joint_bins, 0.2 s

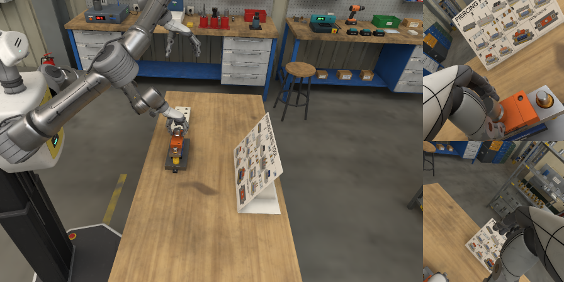R joints 121 22 -68 50 -100 92 -127, 659 130 573, 0 0 -100, 100 0 0, 104, tips 9 -10 133, 25 112 135, 7 113 135, -11 113 131. L joints 52 51 -62 122 35 -78 70, 623 144 151, -1 -1 -100, -99 16 0, 38, tips 14 -24 134, 25 -78 135, 7 -78 135, -11 -43 71. Torso joints 832. Base. Camera 495 -1002 1031, 20 75 -63, 97 -24 3

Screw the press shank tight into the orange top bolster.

128 128 128 128 128 128 128 255 128 128 128 128 128 128 128 128 128 128 128 128 128 110 130 124 116 80 177 94 128 128 128 128 128 128 128 128 128 128 128 128 128 128 128 128
